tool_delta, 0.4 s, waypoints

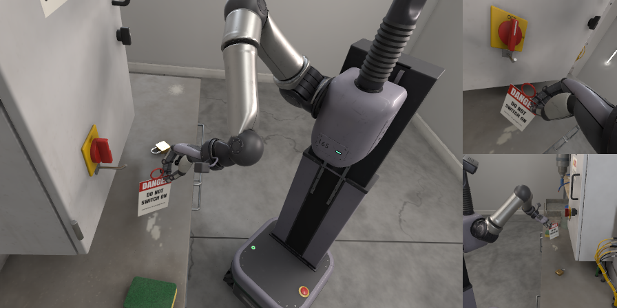R -87 489 432, -49 84 -24, -63 -15 77, 0, tips 12 34 104, 19 44 104, 4 42 105, -9 36 47. Camera 1531, 8 68 73, 99 -11 0

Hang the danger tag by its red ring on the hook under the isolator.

R537529494524493441500t500512496i499495498m501494497r500500500
